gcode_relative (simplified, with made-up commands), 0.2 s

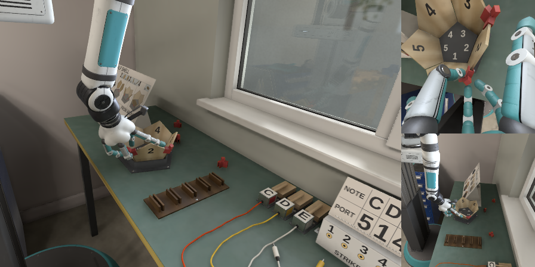R 318 -132 102, 42 31 -85, -69 -50 -52, 28, tips 0 -22 146, 112 -36 130, 12 18 147, -13 17 147, -113 -37 129. Base. Camera 50 -834 486, 58 71 -40, 79 -60 7

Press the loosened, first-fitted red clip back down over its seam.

G91 G1 X0.0 Y0.0 Z0.0 A0.0 B0.0 C0.0 S19.9
M100 (thumb) 0.0 5.2 -0.8
M100 (index) -1.0 -0.3 1.0
M100 (middle) -2.5 -3.4 0.5
M100 (ring) 2.4 -4.2 -0.1
